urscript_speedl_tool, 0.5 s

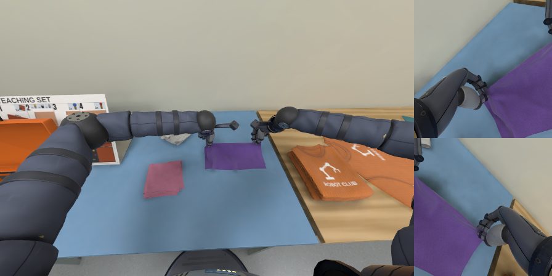R 238 488 445, 1 99 -12, -16 12 98, 0, tips 17 44 123, 24 57 125, 6 55 124, -10 43 56, -22 42 51. L 11 488 430, 1 99 -11, -2 -11 -99, 0, tips 17 -43 122, 23 -57 124, 6 -56 124, -10 -43 56, -22 -42 51. Base. Head -3 46. Camera 532, 0 72 70, 100 0 0

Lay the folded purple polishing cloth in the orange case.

speedl(in_tool([-0.004, 0.042, 0.032, -0.01, 0.00, 0.00]), a=5) # right
rq_move(255) # right
set_thumb([-0.001, -0.017, 0.005]) # right
set_index([0.000, 0.007, 0.003]) # right
set_middle([0.000, 0.009, 0.003]) # right
set_ring([0.001, -0.002, 0.007]) # right
set_little([0.001, 0.000, 0.003]) # right
speedl(in_tool([-0.005, -0.043, 0.032, 0.00, 0.00, 0.00]), a=5) # left
rq_move(254) # left
set_thumb([-0.002, 0.015, 0.005]) # left
set_index([0.001, -0.009, 0.004]) # left
set_middle([0.000, -0.008, 0.004]) # left
set_ring([0.000, 0.002, 0.006]) # left
set_little([0.001, 0.004, 0.004]) # left
set_base([0.000, 0.000, 0.000])
set_head([0.00, 0.00])
